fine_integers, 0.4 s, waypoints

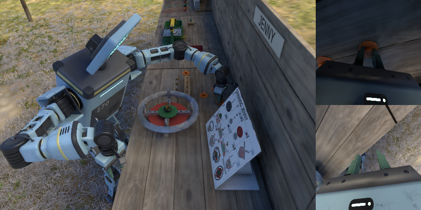R 476 -329 1046, 0 -1 -100, 0 -100 1, 46. L 563 510 866, 0 0 -100, 2 -100 0, 22. Base. Camera 992 -655 1811, -49 61 -62, 81 58 -8
47625,-32888,104577,31337,38,31,4628,56322,51001,86580,31408,331,19,2224,0,0,0

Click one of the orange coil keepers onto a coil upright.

47625,-32890,104580,31337,38,33,4628,55850,48510,93514,31405,-170,53,0,8,-10,-2
